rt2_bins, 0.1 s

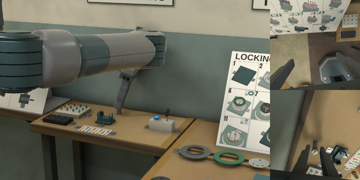R 784 -153 40, -4 34 -94, -99 -14 -1, 30. L 612 272 306, 0 0 -100, 0 -100 0, 128. Camera -635 -754 590, 89 34 -31, 35 -94 -2

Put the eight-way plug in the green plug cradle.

0 128 127 126 149 130 121 195 128 128 128 128 128 128 0
